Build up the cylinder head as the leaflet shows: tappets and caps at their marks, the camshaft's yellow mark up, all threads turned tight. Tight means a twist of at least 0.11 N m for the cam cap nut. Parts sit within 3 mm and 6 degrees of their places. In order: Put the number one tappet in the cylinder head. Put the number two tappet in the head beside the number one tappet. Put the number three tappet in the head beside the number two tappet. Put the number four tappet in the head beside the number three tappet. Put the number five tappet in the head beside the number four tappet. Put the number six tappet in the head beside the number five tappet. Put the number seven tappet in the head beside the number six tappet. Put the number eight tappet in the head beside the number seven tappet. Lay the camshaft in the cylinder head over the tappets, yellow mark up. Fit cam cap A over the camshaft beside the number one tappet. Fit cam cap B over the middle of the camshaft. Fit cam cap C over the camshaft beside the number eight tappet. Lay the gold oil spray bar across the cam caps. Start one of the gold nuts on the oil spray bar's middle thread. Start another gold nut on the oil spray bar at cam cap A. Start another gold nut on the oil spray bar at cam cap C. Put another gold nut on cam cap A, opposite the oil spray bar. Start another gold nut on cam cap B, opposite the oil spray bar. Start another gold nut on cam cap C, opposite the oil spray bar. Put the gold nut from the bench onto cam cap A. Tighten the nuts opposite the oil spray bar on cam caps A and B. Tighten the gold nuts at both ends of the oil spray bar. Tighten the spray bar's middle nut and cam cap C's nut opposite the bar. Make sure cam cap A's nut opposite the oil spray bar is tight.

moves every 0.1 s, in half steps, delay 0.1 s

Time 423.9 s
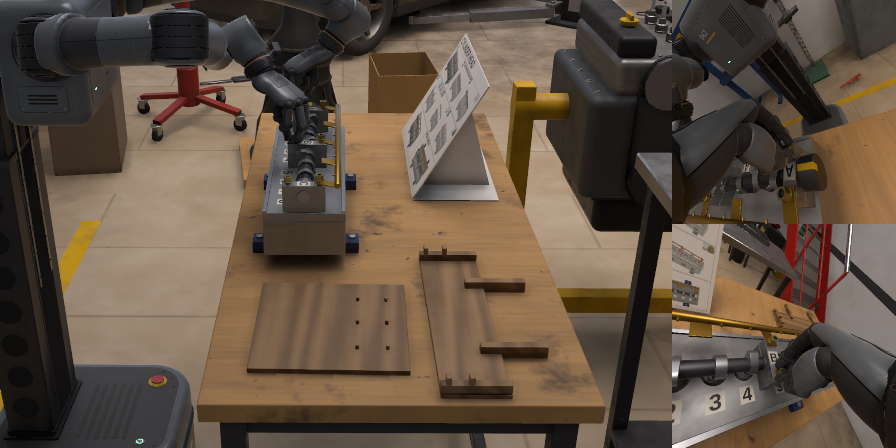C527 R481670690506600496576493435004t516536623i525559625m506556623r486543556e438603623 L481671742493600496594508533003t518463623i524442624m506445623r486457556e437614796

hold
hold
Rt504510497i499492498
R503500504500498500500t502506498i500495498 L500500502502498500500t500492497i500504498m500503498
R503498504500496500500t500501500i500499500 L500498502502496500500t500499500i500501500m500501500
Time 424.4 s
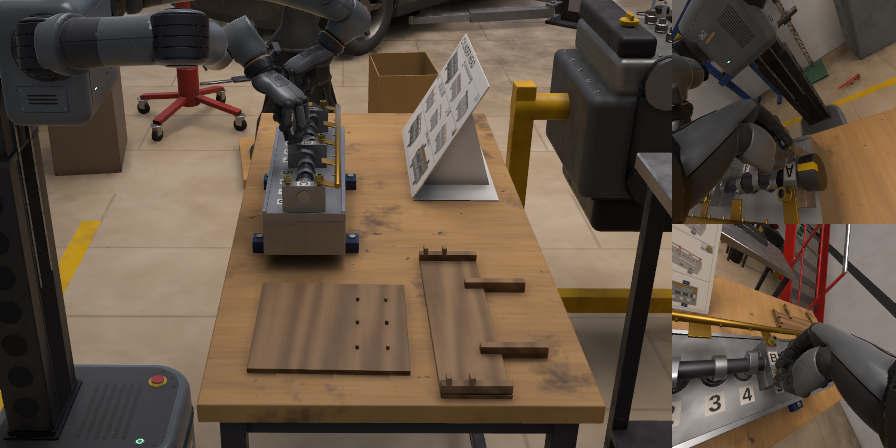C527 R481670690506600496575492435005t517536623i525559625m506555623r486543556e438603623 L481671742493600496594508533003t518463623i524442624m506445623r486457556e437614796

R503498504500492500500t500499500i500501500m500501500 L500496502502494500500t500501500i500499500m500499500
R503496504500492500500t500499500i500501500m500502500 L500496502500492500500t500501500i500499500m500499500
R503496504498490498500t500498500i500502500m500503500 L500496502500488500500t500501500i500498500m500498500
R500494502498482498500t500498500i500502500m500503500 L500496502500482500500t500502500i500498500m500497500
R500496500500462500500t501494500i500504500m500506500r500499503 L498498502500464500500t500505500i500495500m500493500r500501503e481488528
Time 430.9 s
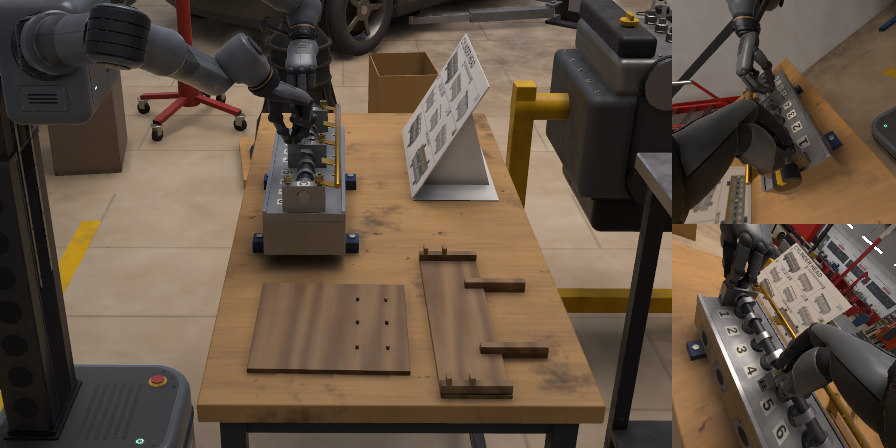C527 R481671690507600502592493539003t516537623i524557624m506557623r486543556e419596600 L481671743500600493512507599003t517463622i524442624m506443623r486457556e416604819

R501500504500606500500t502514495e567508568 L502498500500606500500i499510497m500508497e580530430
R503500504500610500500 L502498500500610500500
R503500504498612498500i499492497e572508600 L502498498500612500500i499509497m500507497
R503498504498606498500t503515494 L500498498502604500500t501485494i499508497m500506497
R500498502498566500500t503517494i499491497m500493497 L500498498502566502500t501487495i500506497m500505498
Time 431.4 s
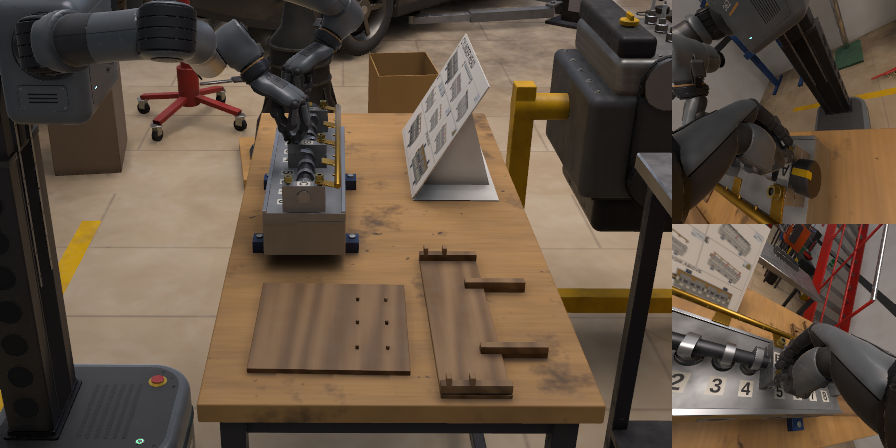C527 R481671691507600497582492443004t515537623i524557624m506557623r486543556e436599621 L481671743494600495590508543003t516463623i524443624m506444623r486457556e435612799

R500498502498524500500 Lt501488496i500505498m500504498
Lt501489497
R498498500t506517494 L496498501502500498500t500489496
Rt506515494i499492497m500493497
Rt506514495i499493498 L498498500502500500500
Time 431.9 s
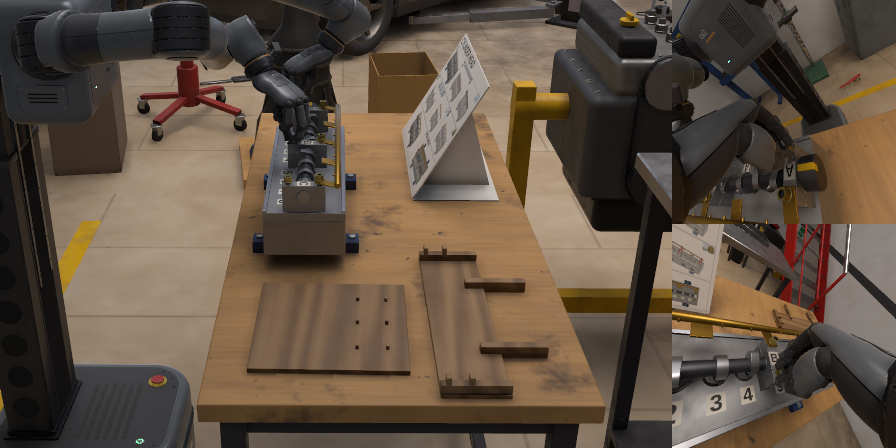C527 R481670691506600495576492435004t514537623i524557624m506557623r486543556e438600624 L481671742493600496594508534004t517464623i524443624m506444623r486457556e437612796

Rm500494498
Rt506513496
Rt504510497i500495498m500496498 Lt500491497i500504499m500503499
R500498500500498500500t499503499i500498499m500499499 L498498500502496500500t500497499i500501499m500501499
R500496500500494500500t497499500i500501500m500501500 L498496502502494500500t500501500i500499500m500499500
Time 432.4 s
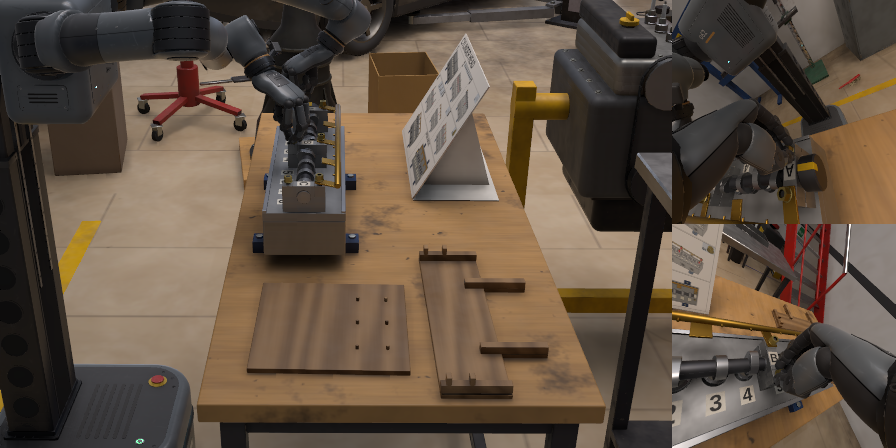C527 R481670691506600495576492436004t517537623i524558624m506557624r486543556e438600624 L481671742493600496594508534004t517464623i524442624m506444624r486457556e437612796

R500496500500492500500t498498500i500501500m500502500 L498494502502492500500t500501500i500499500m500499500
R500496500500492500500t498498500i500502500m500502500 L498494502502490500500t500501500i500498500m500498500e495492507
R498494500500484500500t499498500i500502500m500503500 L498496502500484500500t500502500i500497500m500497500
R498496500500472500500t500496500i501505500m500505500r500499502e485486475 L498498502500472500500t500505500i500495500m500494500r500501502
R500498498500440500500t501495500m500506500r500499505 L498500502500440500500m500494500r500502506e467490548
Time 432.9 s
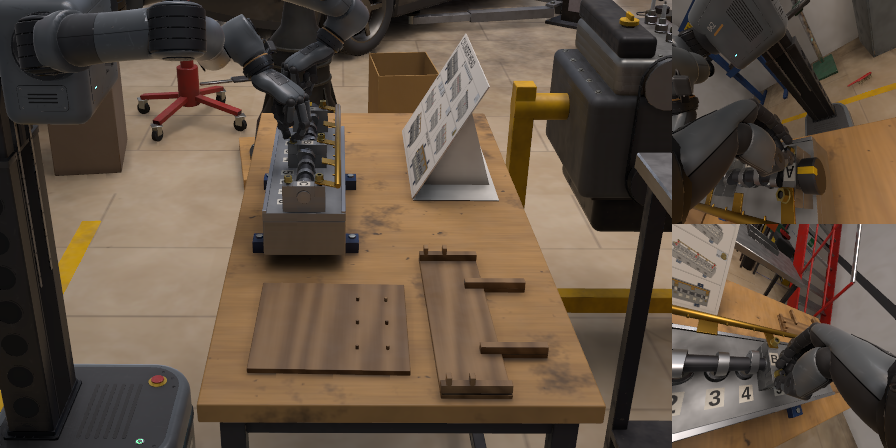C527 R481669691507600496585492447012t514533623i525562625m506561624r486542557e436598620 L481669743493600496588508548012t516468623i525439624m506440624r486457556e435611799

R497500496502408500500t502496500m500504500r500497506 L496500501502410500500i500497500m500495500r500502507
R495500497502394500500m500502501r500498506 L494498501502396500500m500497501r500502506e432472577
R495500495500392500500r500499505 L494500499500394500500t500501500i500499500r500501505
R497498495500398500500r500500504e436490438 L496498501500398498500
R499500496502406500500 L498500502500402498500r500500502
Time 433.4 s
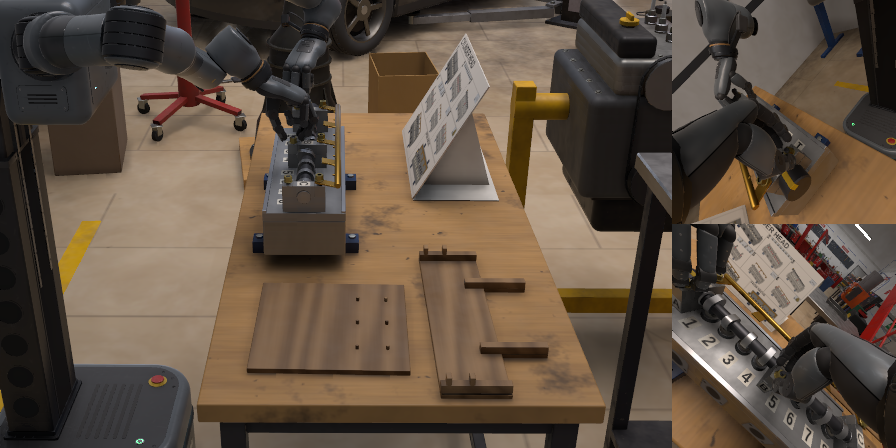C527 R481669690507600501593493536019t516529623i525565625m506565625r487540565e420596600 L480669743499600494516506599019t516471623i525435624m506435624r487460565e417604818

R502500498502420500500 L498500502498414498500r500500501
R502500498502432500500 L498502500498426500500
R504498497502446500500e497456517 L500500498500438500500e464472514
R504498499500456500500 L499500496500448498500
R502498500500462500500 L498498498500456498500
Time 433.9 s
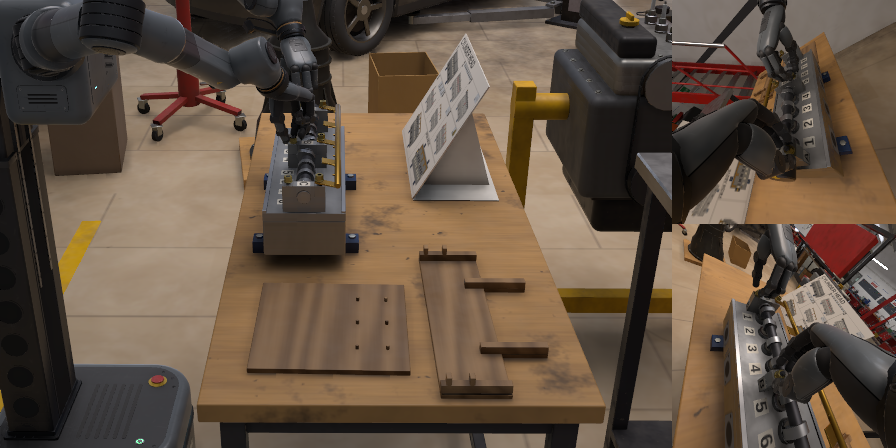C527 R481669690505600506556492583019t516529623i525565625m506565625r487540566e416587601 L481669743503600494452507587019t516471623i525435624m506435624r487460566e405597824

R502500500500466500500 L498500498500458500500
R500500500500466500500 L498500498500456500500
R500502498498462500500 L500500498500454500500
R499502496498452500500 L502500498500450498500
R500500498498438502500 L500500498500444498500
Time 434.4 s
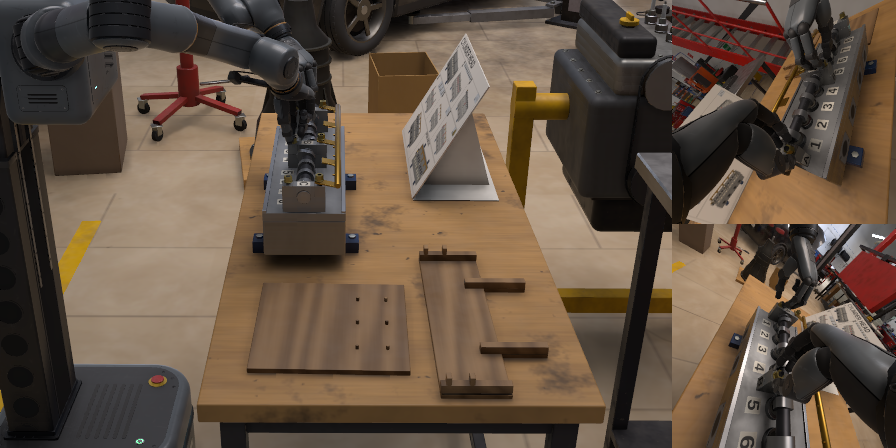C527 R481669689503600506523493597019t516529623i525565625m506565625r487540566e420592602 L480669742505600496420507559019t516471623i525435624m506435624r487460566e402599826

R500500500500422502500e541554522 L499500496500434500500
R502500502500410500500 L502500498500422500500
R504500501500400500500e562546565 L504500497500410500500e559516471
R504502501500392500500 L504502497500400500500
R504504501498390500500e561532598 L504502497502396500500
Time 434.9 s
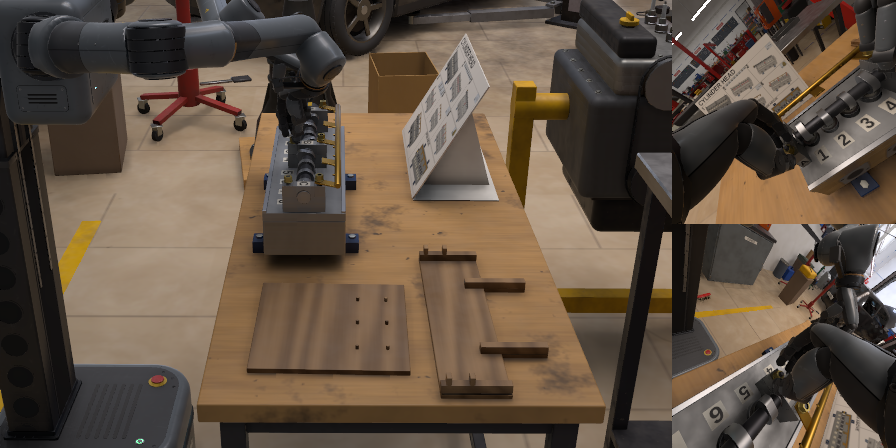C527 R481669690498600507441493580019t516529623i525565625m506565625r487540566e434606614 L480670742506600500401506487019t516471623i525435624m506435624r487460566e414604820

R502506500498398500500 L502502498502402500500
R502502502498436500500 L500500498502438500500
R500500500 L498500498
R498498498496496499500
hold
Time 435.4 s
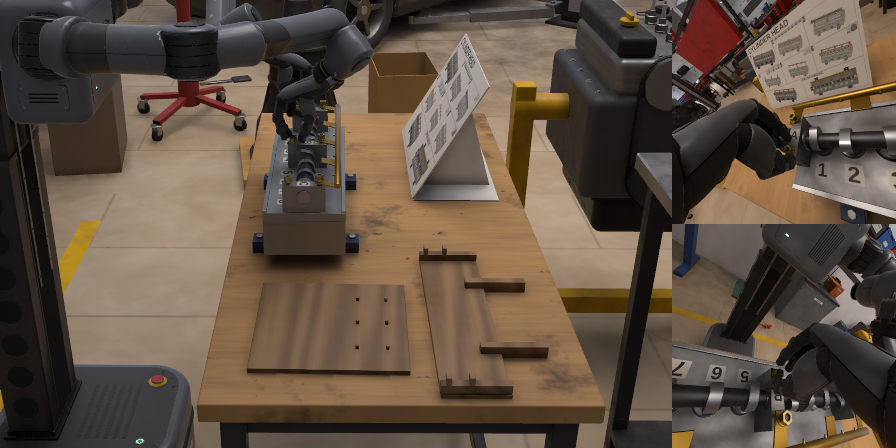C527 R481670690494600504410493543019t516529623i525565625m506565625r487540566e441609628 L480670742506600503418507443019t516471623i525435624m506435624r487460566e426607811

hold
hold
hold
R500500500 L500500500
R500500500 L500502500500498500500
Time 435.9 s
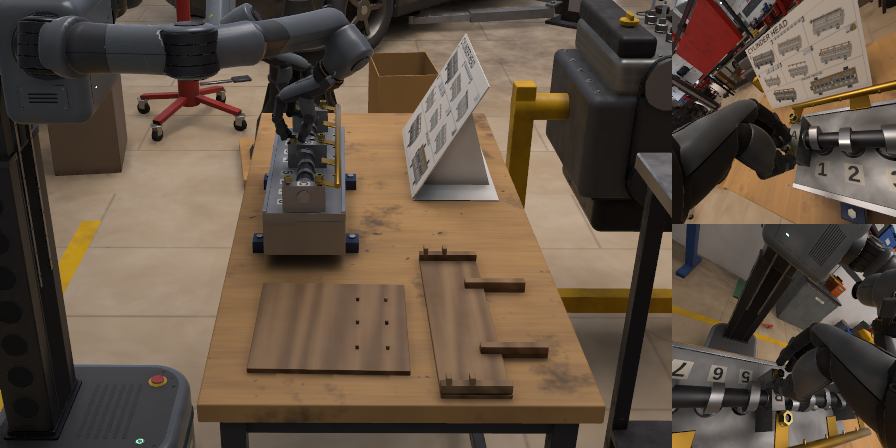C527 R482670690494600503410494543019t516529623i525565625m506565625r487540566e441609628 L481670742506600503418507443019t516471623i525435624m506435624r487460566e426607811

L502502500
hold
hold
R500500500
R500502498t500504501i500495500m500495500 L498500500500502500500t500497500i500504500m500505500
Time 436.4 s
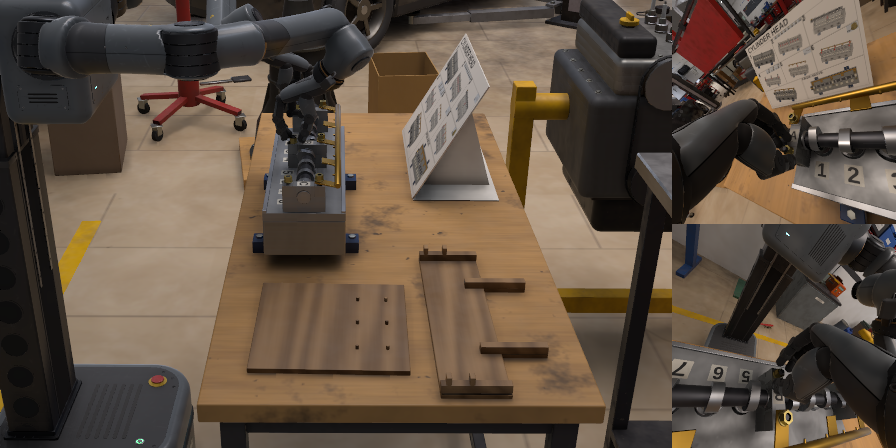C527 R482670690494600503410494543019t516529623i525565625m506565625r487540566e441609628 L481670742506600503418507443019t516471623i525435624m506435624r487460566e426607810

R500504498500504500500 L498502498500506500500
R500506498500508500500t500504500i500495500m500495500 L500502498502508500500t500497500i500504500m500505500
R500506498500508500500t501506500i499495500m500494500 L500502500502508500500t500497500i500504500m500505500e495490505
R500504498500508500500t501506500i500499500m500495500e497494495 L500500500500508500500i500504500m500505500e493492507
R498504500500508502500t501506500m500500499 L500500500500508500500t500497500i500500501m500505500e492496510
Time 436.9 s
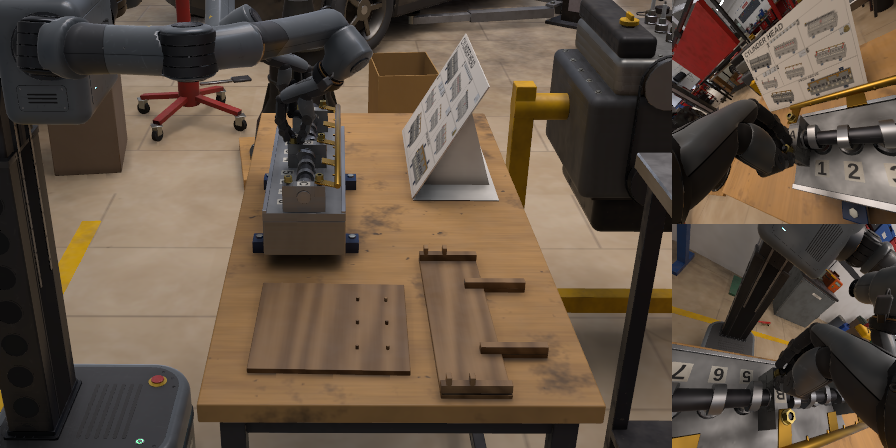C527 R482670689495600503412494548009t516533624i525560625m506559625r487540566e440610627 L481671742506600504415507448010t516467623i525440625m506442625r487460566e426606811

R500504500500514502500t500507499 L500500500500516500500t500497501i500499500m500501500
R500504498500526500500t501508497i499494498m500495498 L500500500500526500500t500497501
R498506498502550500500t502519493i499487496m500488496r500501498 L500500500498550500500t501495498i500505498m500504498
R496504501502582500500t504528487i498482493m500483493r500500497e460480425 L498500500498580500500t502483493i499511496m500510495r500499498
R496504499500598500500t505531485i499482493m500483492 L498500502500596500500t503474488i499515495m500515493r500500497
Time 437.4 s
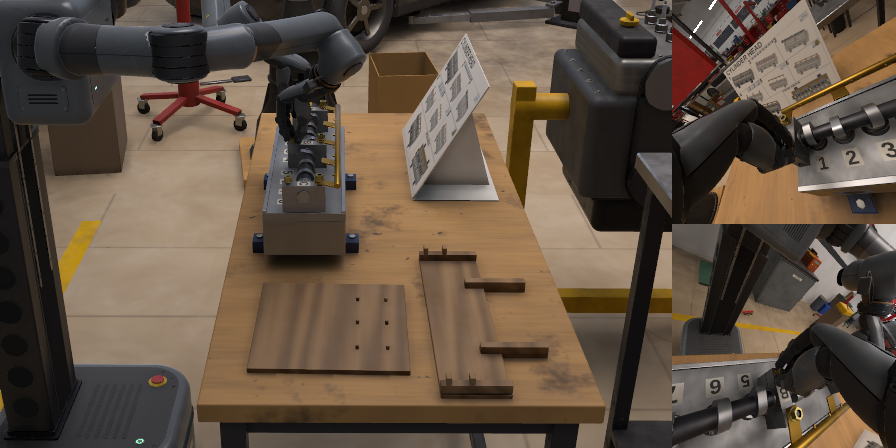C527 R482670689497600505438494578004t516537624i524558625m506557625r487540565e435607616 L481671742507600501401507486005t517464623i524442624m506443625r487460566e415604819

R498504500500598502500r500500497e442462426 L498500502500598500500t503471486i499515494m500517491
R498504500500590502500r500500497 L498500502498590500500t503473487r500500497
R498504500500580502500m500484491r500500497 L500500500498578500500r500500497
R500504500500568500500e462456475 L500500500498566500500m500518490r500500497e486474501
R500504500500556500500r500500497 L500500500498556502500r500500497
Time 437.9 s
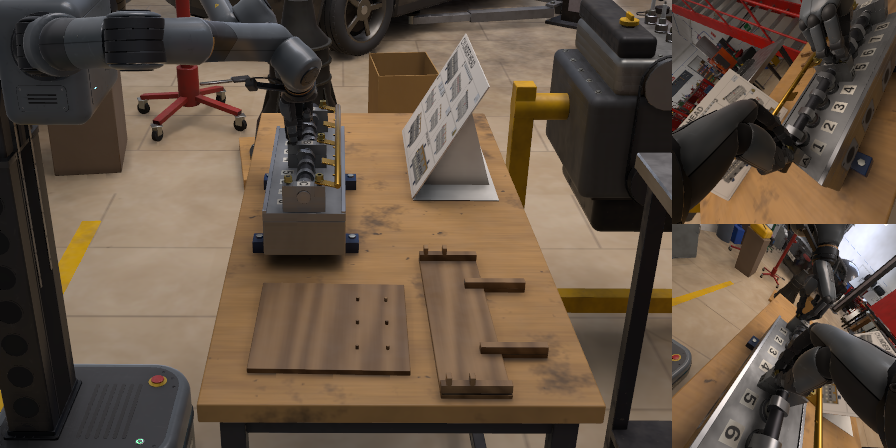C527 R481670689502600507512493599003t516538623i524557625m506557625r487540560e422596602 L480671742507600496420508560003t517463622i524443624m506443625r487460561e403599826

R502504500500548500500 L500498498500548502500
R502504500500544502500e486450509 L500500498500542500500r500499497
R504504499500540500500r500501499 L498500498500538500500
R504504499500536500500e492466512 L498498498500534502500
R504502499500532502500e495500495 L498500498501532504500r500499499
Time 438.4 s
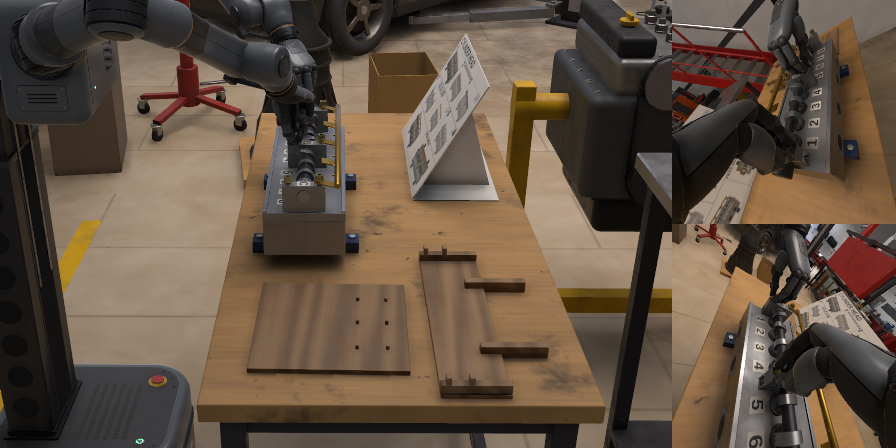C527 R481670690505600506549492587003t514537623i524556624m506557625r487541558e417584604 L481671742505600493449509586003t517463622i524443624m506443625r487459557e405596824

R504502499500532502500t508531485i499485494m500483491r500501499 L498500498503534504500
R504504499500538500500 L498500498502540502500
R504504499500548500500 L498498498502546502500
R504504499500554500500t511532485i499487494r500501499 L498498498501552504500t501474488r500499500
R504504497500554500500 L498498498501554504500
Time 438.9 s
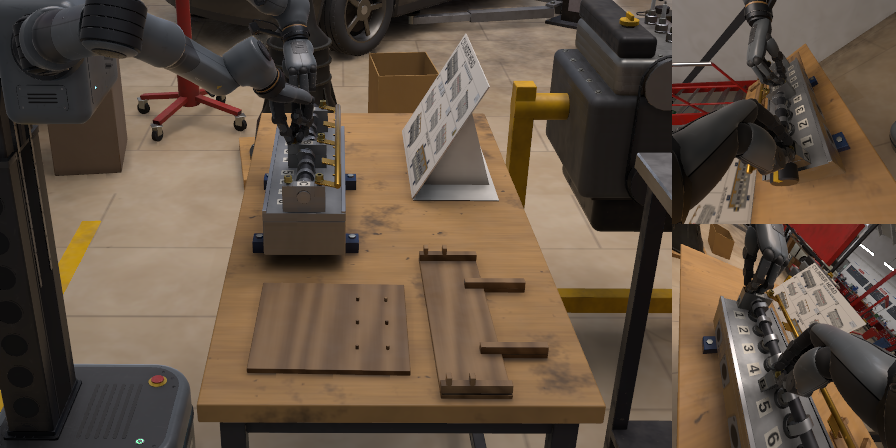C527 R481671690507600504578492562002t510537623i524554624m506558625r487542557e417593599 L481671743503600493485508599003t519463622i524443624m506444625r486458557e411599821

R504502497500554500500 L496498499500554502500
R505502495500556500500t516532485i499491496m500482490e522508518 L496498501502554502500e540516475
R503502495500556502500t513532486i499488495m500482491 L496498501503556504500
R500500500500554502500i499483493m500486493 L496498501503556504500t497475488i499517493
R499500504500554500500t511529487i499483493m500494497 L496498501502554502500
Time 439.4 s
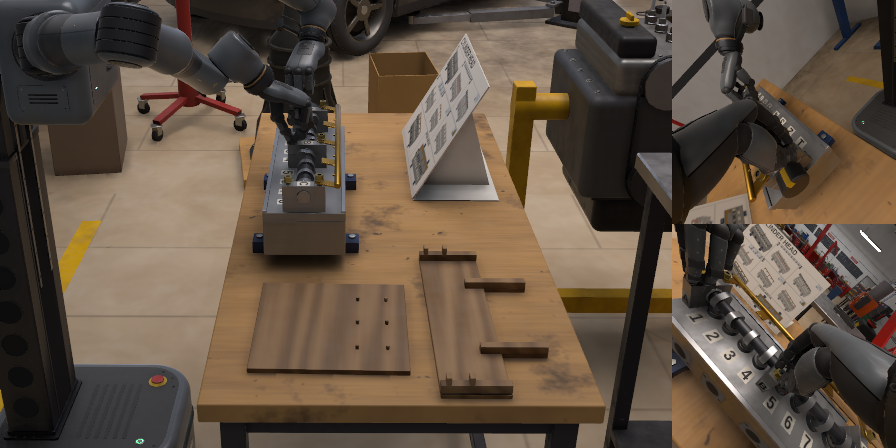C527 R481671689508600501598492518000t508541622i524557625m506547621r486543556e423596603 L481671742499600492534508594002t522463623i525442624m506447624r486457557e422605814

R498500502500556500500i498480491 L495496503502554502500e539510463
R498500502500554500500t513527488i499482492m500493496 L495496503502554502500t494474488m500512492
R497500505500552500500t513529487i499482493m500492496e537500550 L498498498502554502500t502475489i498520492m500505498
R494500509500552500500 L497500496502554502500t505475488i499518493m500504498
R496500509500552500500 L497500496500554500500
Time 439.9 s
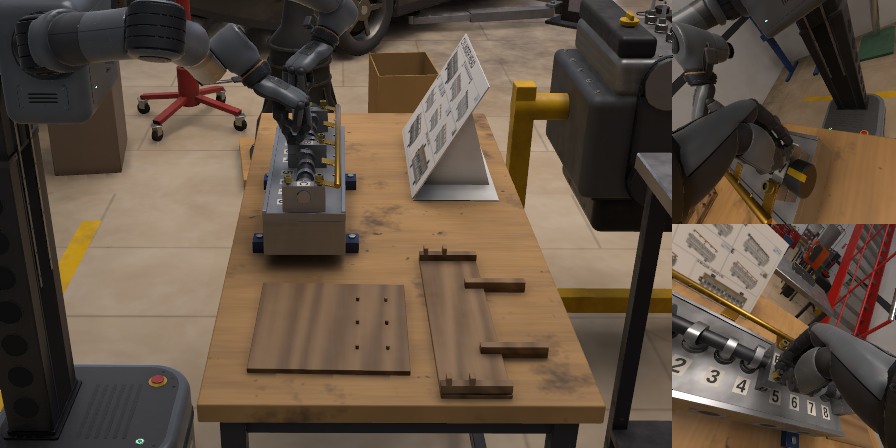C527 R482671689508600498594492468000t508543622i524555625m506551623r486543556e432597614 L481670743495600495574507567000t516458621i524446623m506457619r486457557e431608804

R496500511500552500500m500487493e532502555 L499506496500554500500t505478490i499513495e532508455
R496502511500552500500m500485492e527490560 L499506496502554502500t504476489m500504498
R495502513500540500500e520492549 L499506496502542500500i499514494
L497508496502522500500
Li499516493m500505497
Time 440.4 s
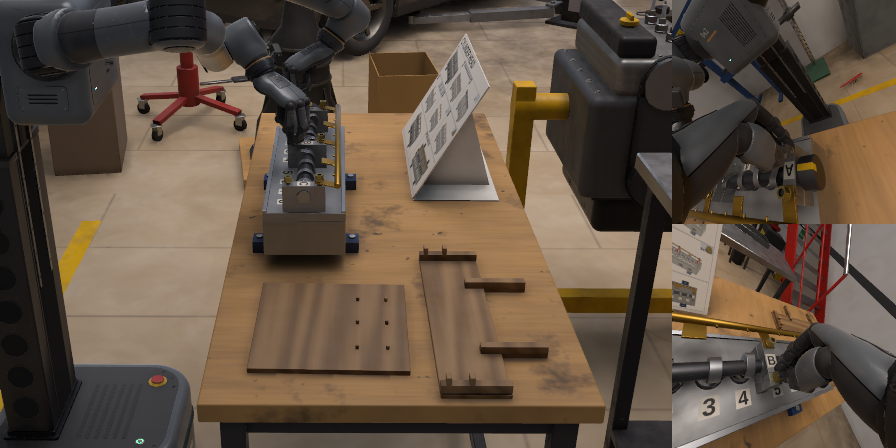C527 R482671689507600495575492435000t508547620i524552624m506556625r486543556e437596624 L482670743494600497594507534000t518456621i524446624m506457619r486457557e437609796

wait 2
R495500513t510521490i499488495m500484492r500500501 L497506496t500488495i499508497m500502499
Rt509506497i500498498m500494496r500499505 L497506495t500501500i500499500m500499500
R497498513t506489502i501510501m500505499 L497504495
Rt504482503i501511501m500508500r500497507 L497502495500500500500t500501500i500498500m500498500
R499498513t505480503i501511500m500507500r500498507 L499502496500498500500t499501499i500497500m500497500
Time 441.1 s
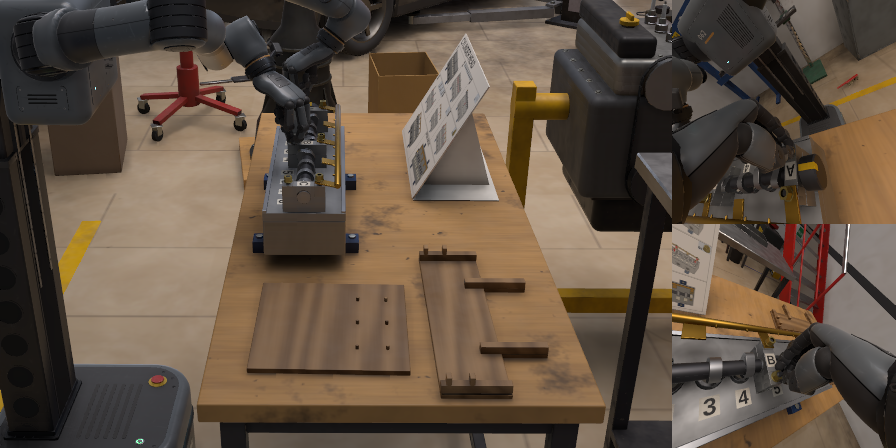C527 R481669689507600495576492435001t510543620i525560625m506560624r487541562e437595625 L481669742494600497594507533000t520460622i524446624m506457619r486457557e437609795

R500504508500496502500t505479504i501505500r500499505 L500502500500496500500t499501499i500495500m500496500
R502502502500494500500t508488502 L500502500502494502500t498509500i501489500m500488502r500501504
R499498496500490500500t504499501 L500500498502490502500t497513502i501488501m500487504r500501505
R497498496500482500500t502504500 L497500496500484500500t498509502i501492501m500484505r500501505
R498498498500474500500 L498500500500470500500i500498501m500486505r500501505
